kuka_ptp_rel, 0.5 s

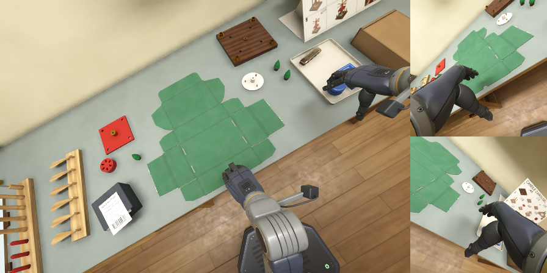R joints 65 54 -49 107 47 -97 11, 483 -343 981, 0 0 -100, 100 0 0, 96, tips 15 -12 123, 21 106 124, 4 106 125, -13 107 122, -28 104 102. L joints -68 28 35 111 -35 -97 16, 428 1 902, 0 0 -100, -100 0 0, 96, tips 15 12 123, 21 -106 124, 4 -106 125, -13 -107 122, -28 -104 102. Torso joints 544. Base. Camera 384 50 1484, 39 -2 -92, -47 -87 -18

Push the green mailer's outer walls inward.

R: PTP_REL {A1 0.00, A2 -0.05, A3 -0.03, A4 -0.08, A5 -0.05, A6 0.08, A7 -0.06}
L: PTP_REL {A1 0.21, A2 -0.10, A3 -0.31, A4 0.05, A5 0.10, A6 -0.13, A7 0.12}
SET_torso({t1 -46.3})
